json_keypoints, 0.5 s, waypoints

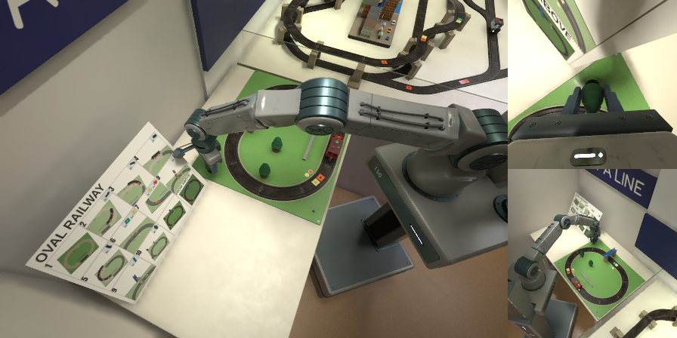R 655 -298 840, 0 0 -100, 35 -94 0, 41. Base. Camera 652 192 1617, -16 -48 -86, -96 28 2
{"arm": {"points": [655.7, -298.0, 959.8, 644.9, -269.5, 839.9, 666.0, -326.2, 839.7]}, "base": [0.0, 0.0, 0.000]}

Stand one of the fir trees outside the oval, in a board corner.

{"arm": {"points": [655.5, -297.9, 955.5, 646.0, -272.3, 835.5, 665.0, -323.4, 835.5]}}
